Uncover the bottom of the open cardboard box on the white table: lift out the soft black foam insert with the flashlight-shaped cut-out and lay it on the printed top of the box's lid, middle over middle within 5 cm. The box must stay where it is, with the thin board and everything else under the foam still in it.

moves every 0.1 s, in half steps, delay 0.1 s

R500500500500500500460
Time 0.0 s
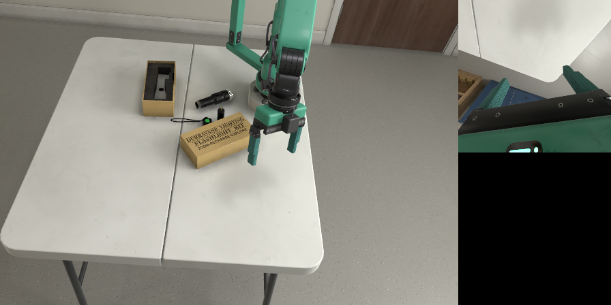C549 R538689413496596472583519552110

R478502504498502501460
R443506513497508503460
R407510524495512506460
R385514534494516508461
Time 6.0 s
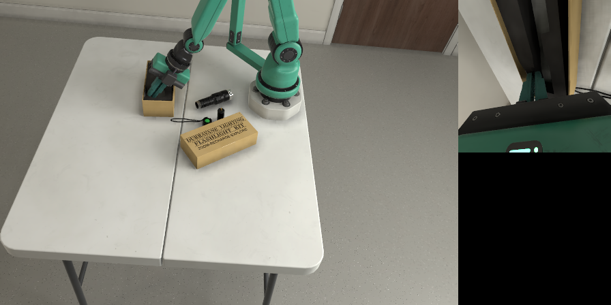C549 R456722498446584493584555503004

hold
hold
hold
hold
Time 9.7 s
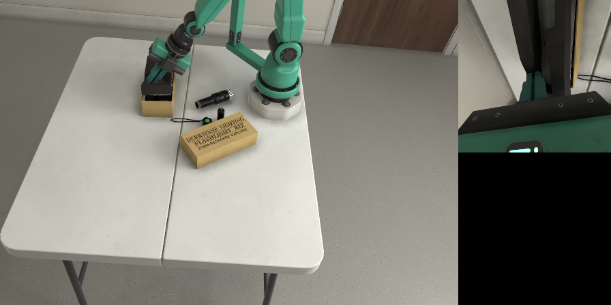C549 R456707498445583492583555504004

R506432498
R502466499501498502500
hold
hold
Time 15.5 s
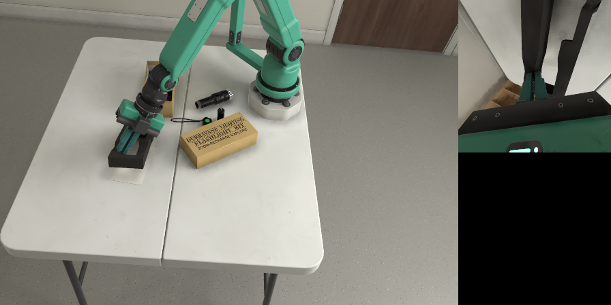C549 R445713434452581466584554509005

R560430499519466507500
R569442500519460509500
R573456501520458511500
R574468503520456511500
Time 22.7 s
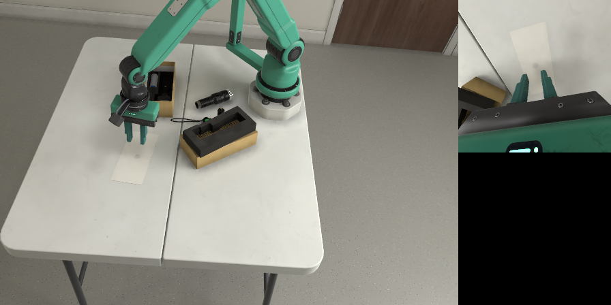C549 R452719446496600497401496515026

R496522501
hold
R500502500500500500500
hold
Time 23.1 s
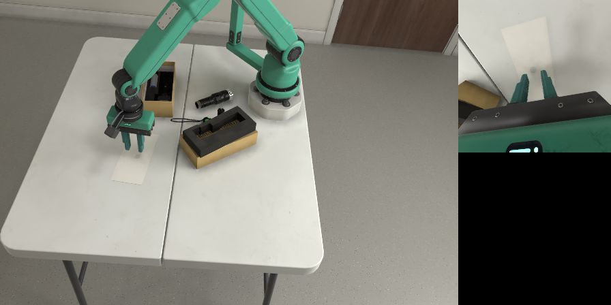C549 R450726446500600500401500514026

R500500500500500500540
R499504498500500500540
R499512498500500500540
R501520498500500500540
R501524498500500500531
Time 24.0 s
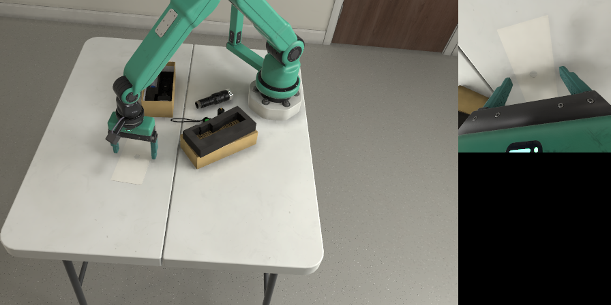C549 R451731446500600500401500514096

R500514500
R500510500
R500506500
R500504500
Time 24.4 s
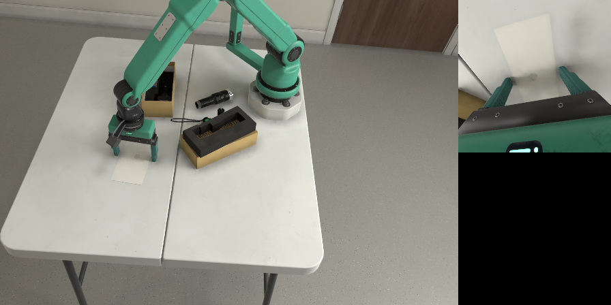C549 R451734446500600500401500514096

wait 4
R500502500
hold
hold
R500502500500500500486
hold
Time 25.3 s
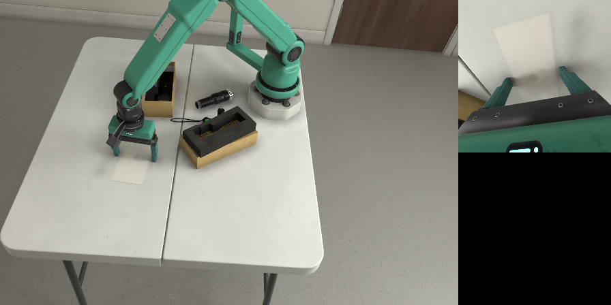C549 R451734446500600500401500514096

hold
R498502501500500500497
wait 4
R500498500
R500494500
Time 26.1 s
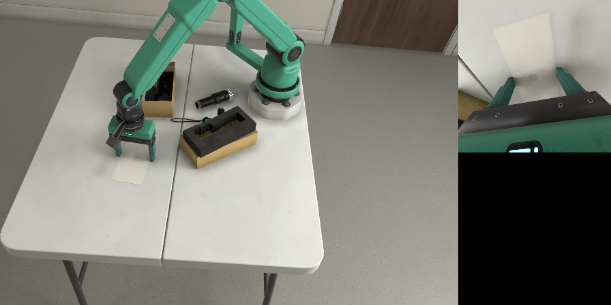C549 R451734446500600500401500514084

R500486500
R500478500
R500474500
R500480500
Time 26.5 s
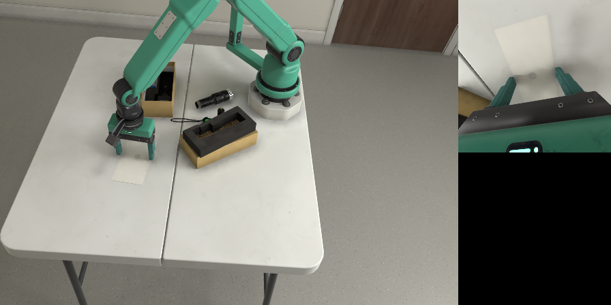C549 R451732446500600500401500514081

hold
hold
hold
R502506499500500500510
R504514499
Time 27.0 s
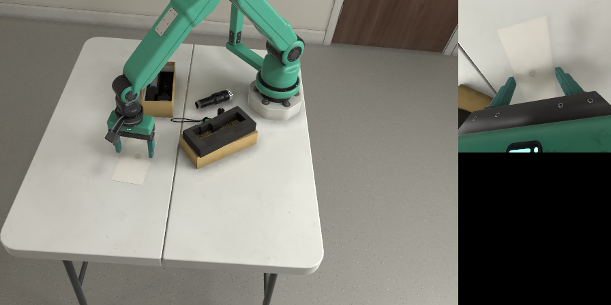C549 R451730446500600500401500514081

R504520501
R502520499
R500516500
R500512500
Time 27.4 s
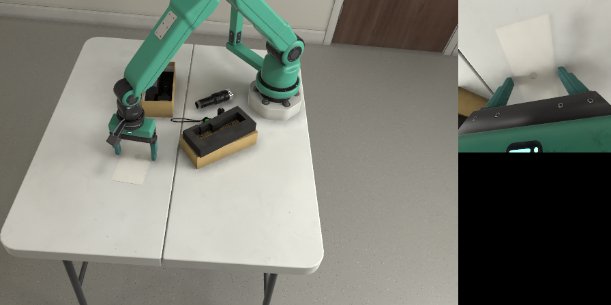C549 R451733446500600500401500514091

R500508500
R500506500
hold
hold
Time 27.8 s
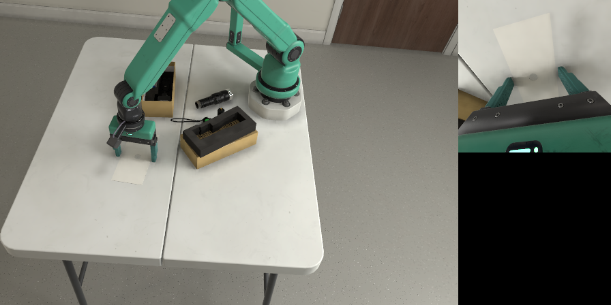C549 R451734446500600500401500514091

R500502500500500500497
hold
hold
R500502500500500500497
hold
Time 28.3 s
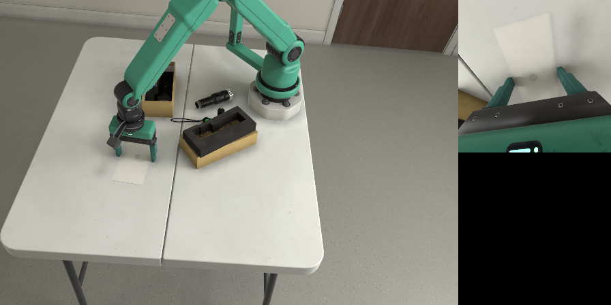C549 R451734446500600500401500514085

R500502500500500500497
hold
hold
R500502500500500500496
R500502500500500500509
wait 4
R500500500
R500498500
R500494500
R500488500
R500482500
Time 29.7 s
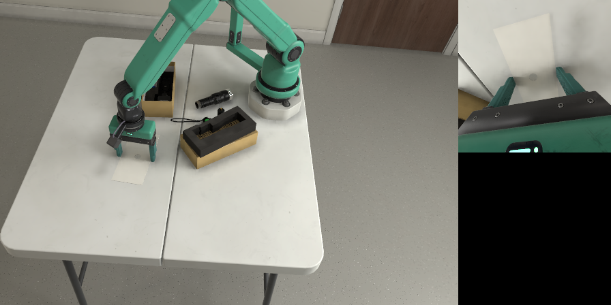C549 R451734446500600500401500514083

R500480500500500500497
R500484500
R500490500500500500497
hold
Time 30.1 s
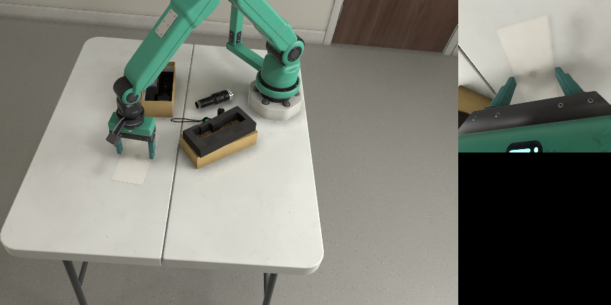C549 R451731446500600500401500514077

R500500500500500500497
R500500500
R500500500500500500497
hold
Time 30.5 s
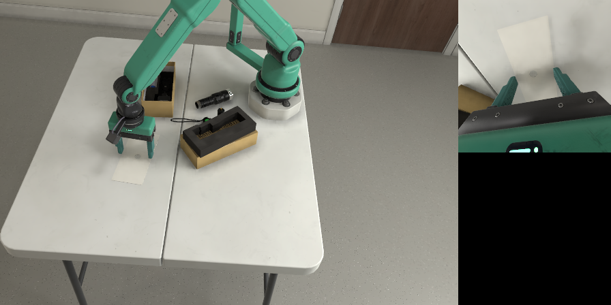C549 R451731446500600500401500514071

R500500500500500500497
hold
R500500500500500500497
hold
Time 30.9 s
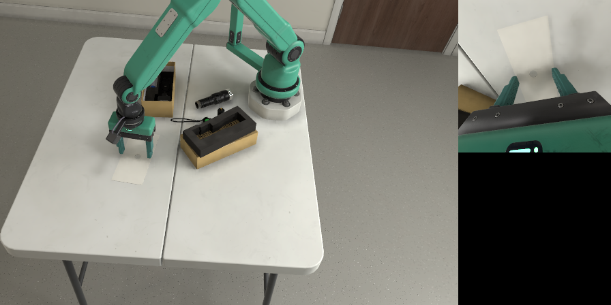C549 R451730446500600500401500514065

R500500500500500500497
hold
R500500500500500500497
hold
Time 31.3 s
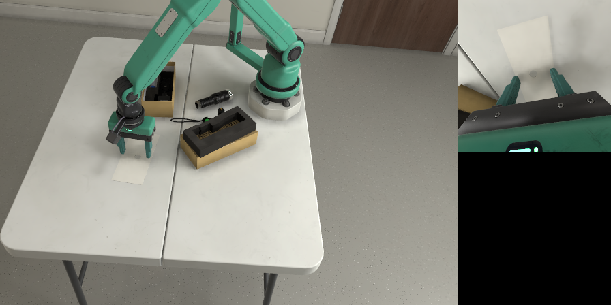C549 R451730446500600500401500514059

R500500500500500500497
hold
R500500500500500500497
hold
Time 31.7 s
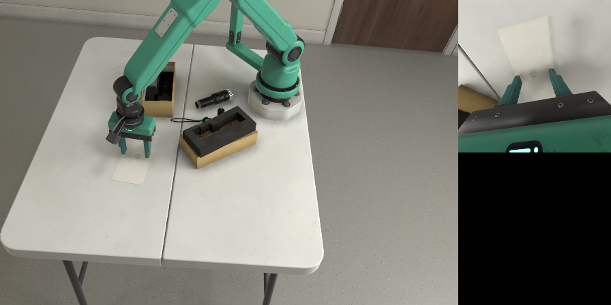C549 R451730446500600500401500514053

R500500500500500500497
hold
R500500500500500500497
hold
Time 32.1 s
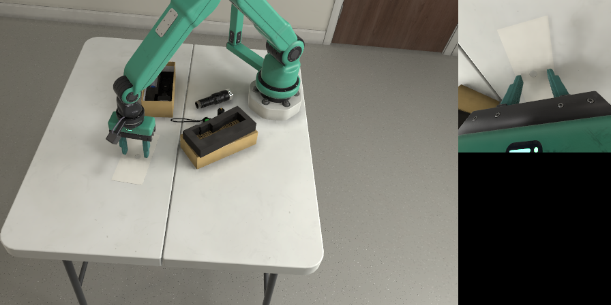C549 R451730446500600500401500514047

R500500500500500500497
hold
R500500500500500500497
hold
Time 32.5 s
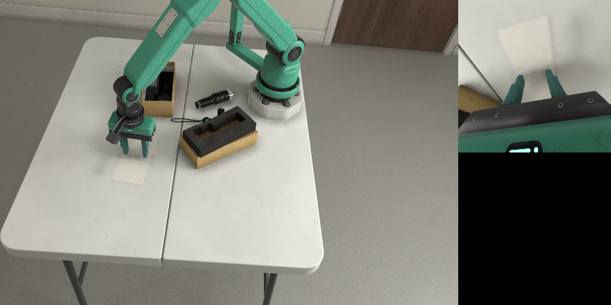C549 R451730446500600500401500514041

R500500500500500500497
hold
R500500500500500500497
hold
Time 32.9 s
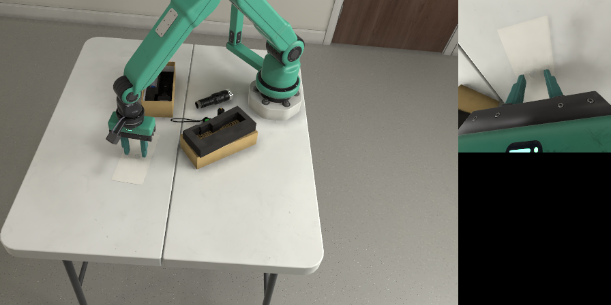C549 R451730446500600500401500514035

R500500500500500500497
hold
R500500500500500500497
hold
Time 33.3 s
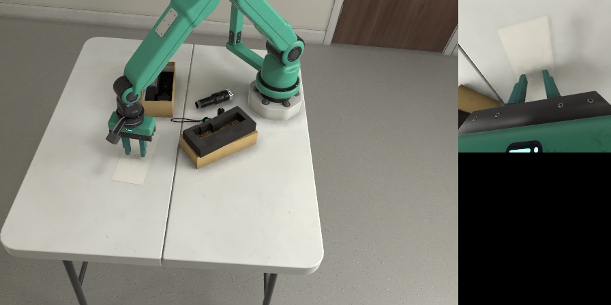C549 R451730446500600500401500514029

R500500500500500500497
hold
R500500500500500500497
hold
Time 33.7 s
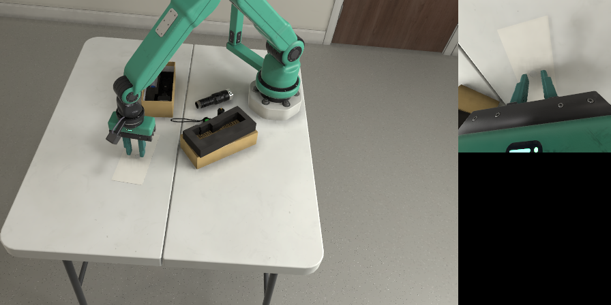C549 R451730446500600500401500514023

R500500500500500500497
hold
R500500500500500500497
hold
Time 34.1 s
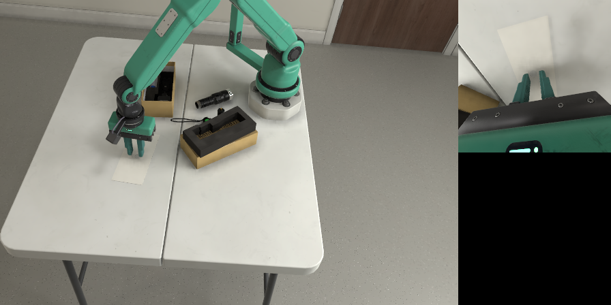C549 R451730446500600500401500514017

R500500500500500500497
hold
R500500500500500500497
hold
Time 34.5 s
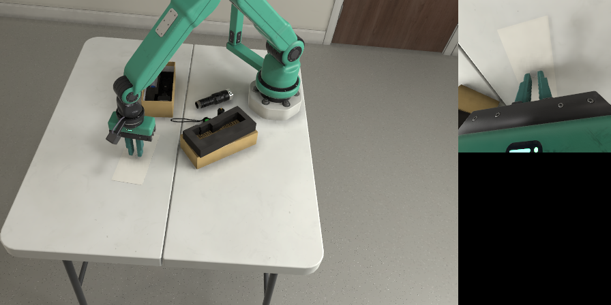C549 R451730446500600500401500514011

R500500500500500500497
hold
R500500500500500500497
hold
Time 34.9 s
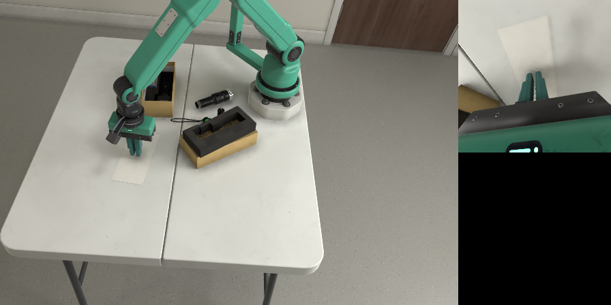C549 R451730446500600500401500514000

R500500500500500500540
R500502500500500500540
R502502501500500500540
R502506501500500500540
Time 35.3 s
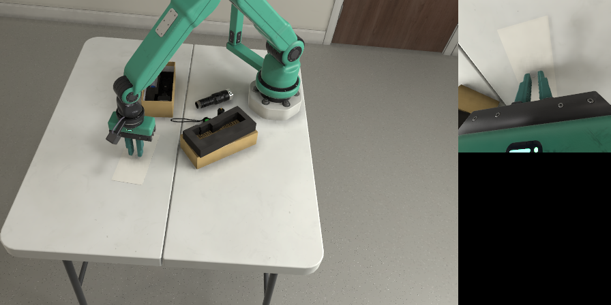C549 R451731446500600500401500514026

R501508502500500500540
R500510500500500500536
R500510500
R500510500
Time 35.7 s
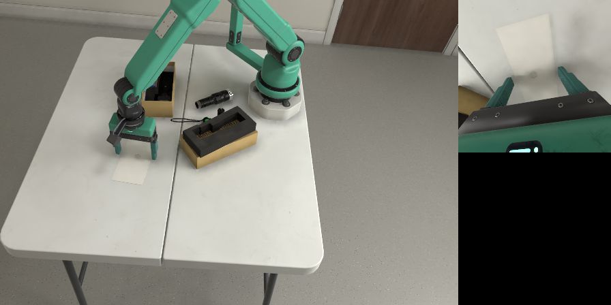C549 R451732446500600500401500514091

R500510500
R500510500
R500508500
R500506500
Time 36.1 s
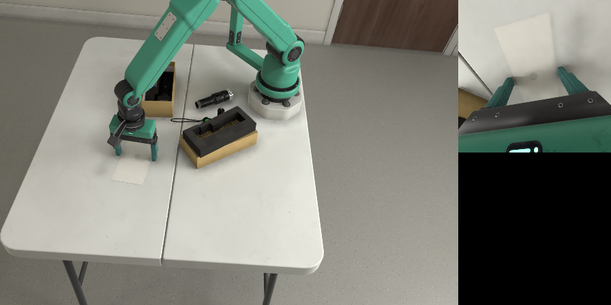C549 R451734446500600500401500514091

R500504500
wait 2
R500502500500500500497
R500502500500500500496
hold
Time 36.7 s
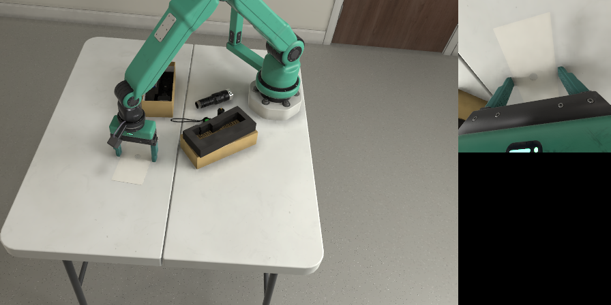C549 R451734446500600500401500514091

R500502500500500500497
hold
R500502500500500500497
hold
hold
R500502500500500500496
R500502500500500500509
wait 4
R501502496
R505502488
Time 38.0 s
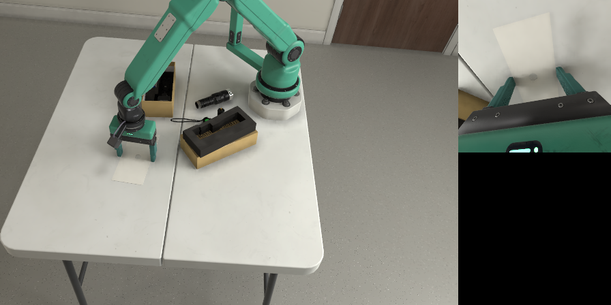C549 R451734446500600500401500514084

R508502479500498500500
R512502471
R514502464500496500500
R515502460500496500500
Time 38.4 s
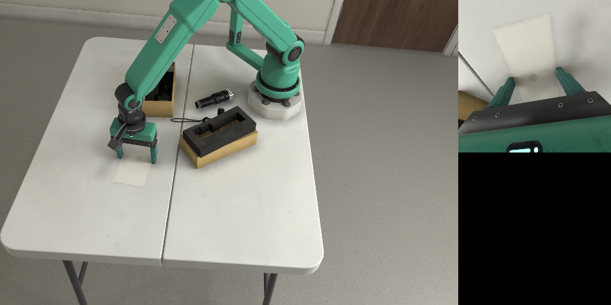C549 R452734443500600500401500514084

R515502454500496500500
R520502448500496500500
R522502441500494500500
R525502436500494500500
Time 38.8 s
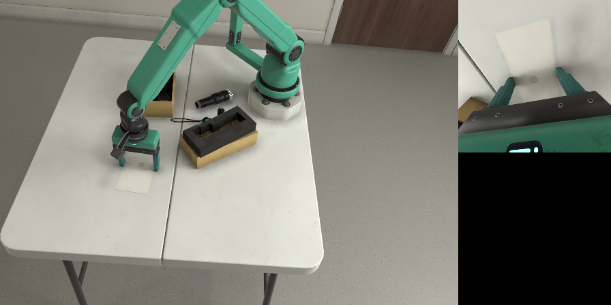C549 R455734436500600500401500512084

R525502432500494500500
R527502429500494500500
R527502429
R527502431500496500500
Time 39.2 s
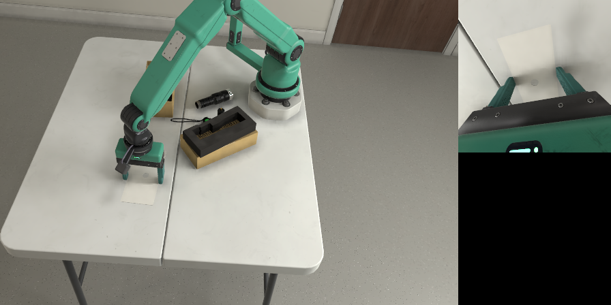C549 R459734425500600500400500508084

R525502432500496500500
R527502429500494500500
R527502429
R527502429500496500500
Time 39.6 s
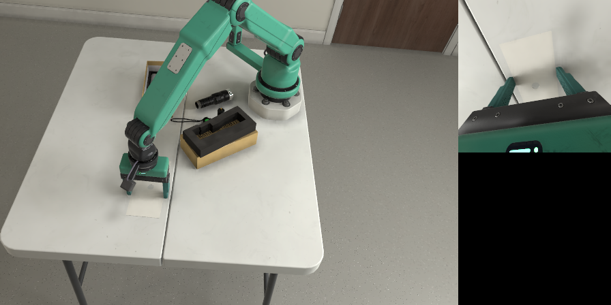C549 R463734413500600500400500506084

R527502429500496500500
R527502429
R527502431
R525502432500498500500
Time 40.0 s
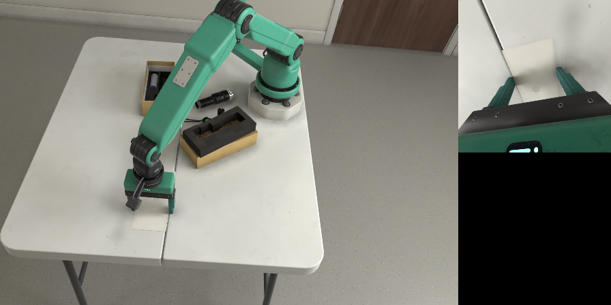C549 R468734401500600500400500505084

R525502432500496500500
R524502434
R524502441
R522502448
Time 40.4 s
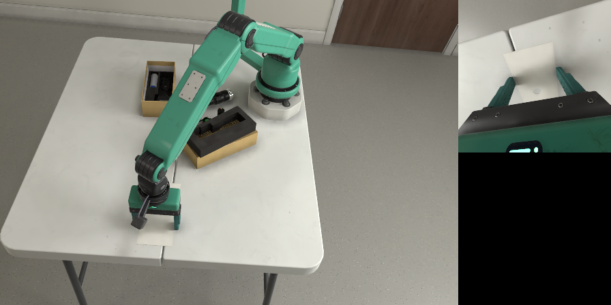C549 R472734390500600500400500504084

R518504455
R515504460
R512502465
R514504469
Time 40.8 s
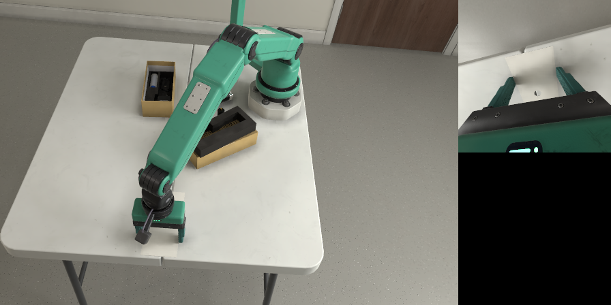C549 R475734382500600500400500504084

R508504477
hold
hold
hold
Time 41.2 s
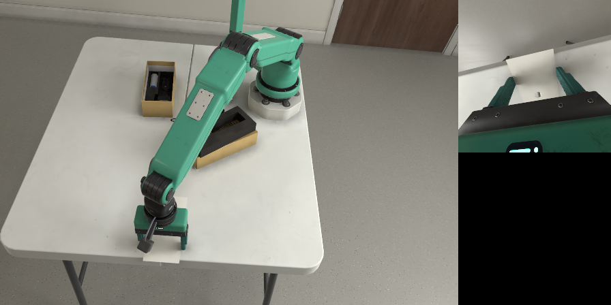C549 R477734377500600500400500504084

hold
R502500499500498500510
R501498504500500500508
R502494520
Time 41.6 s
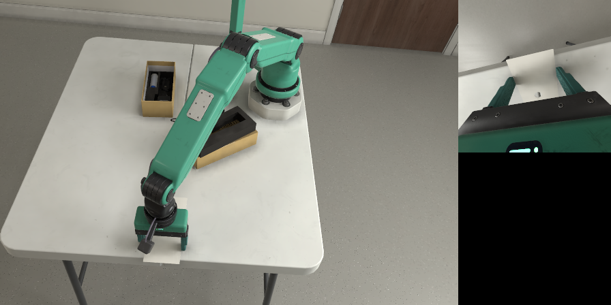C549 R477734377500600500400500503084

R501492537
R499494552
R501500558
R500504550
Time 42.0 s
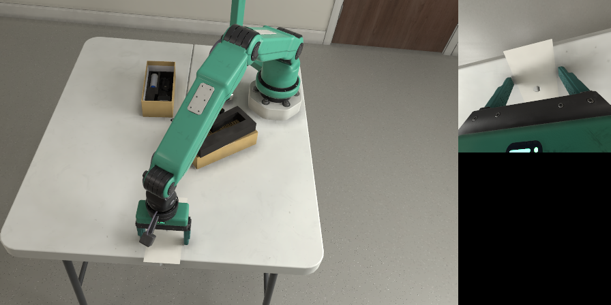C549 R477733382500600500400500503092

R501504537
R502504520
R501504510
hold
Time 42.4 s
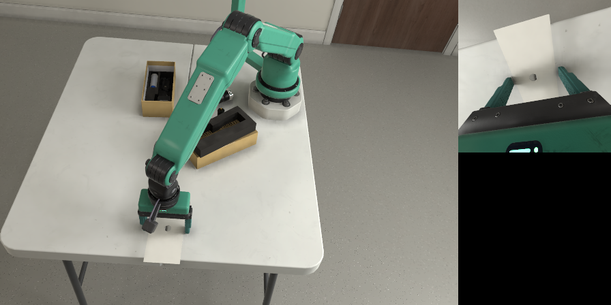C549 R478734389500600500400500503092

hold
R500502500500500500497
hold
R500502500
R500502500500500500497
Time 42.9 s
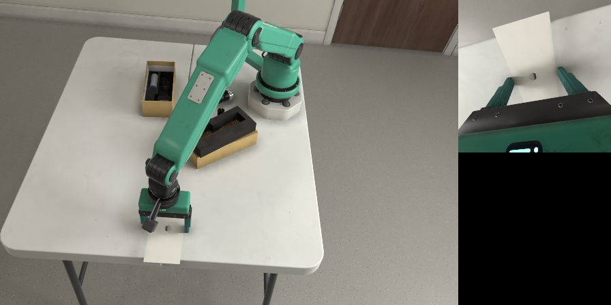C549 R478734389500600500400500504089

hold
R500502500500500500497
hold
hold
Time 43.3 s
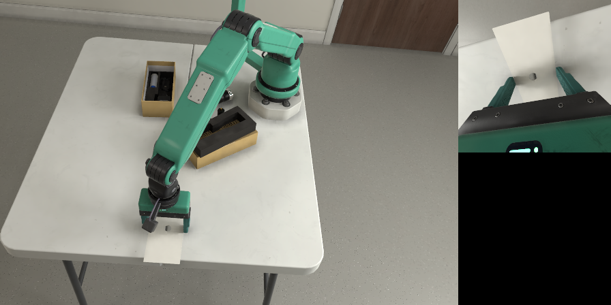C549 R477734389500600500400500504084

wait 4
R500502492
R499502484
R499502469
R501502460
R501502454
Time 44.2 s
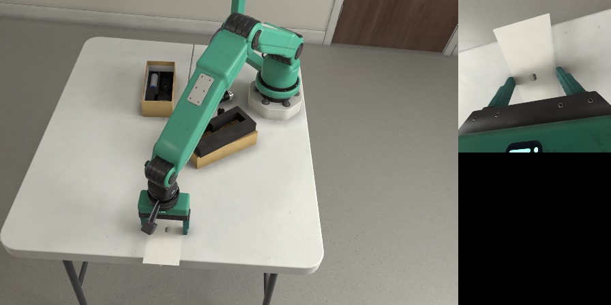C549 R477734387500600500400500504084

R498502452
R499502454
R499502461
R499502469
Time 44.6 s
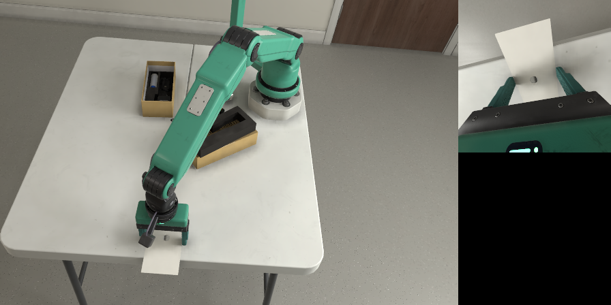C549 R477734380500600500400500504084

R499502477
R500502487
hold
hold
